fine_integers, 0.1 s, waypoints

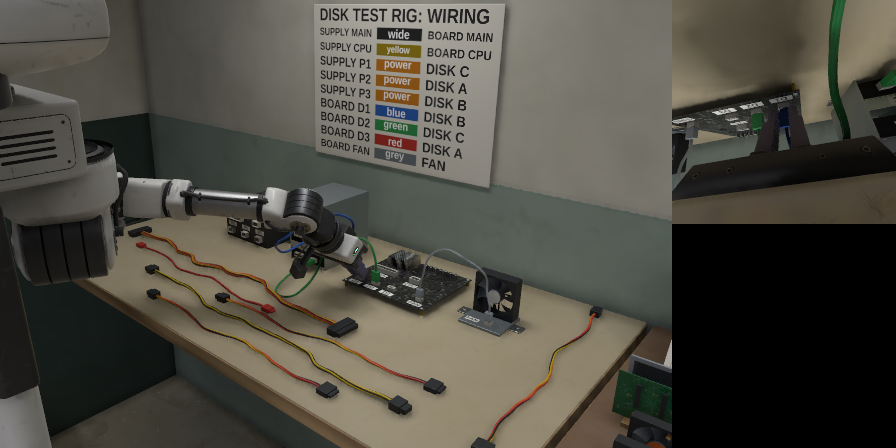R 817 62 38, 67 3 -74, -6 100 -1, 15. Base. Camera -4 -715 549, 66 67 -34, 71 -70 0
81708,6200,3841,-707,23987,202,1455,0,0,0

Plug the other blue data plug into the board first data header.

81849,6302,2516,-731,24111,356,0,-12,13,-3
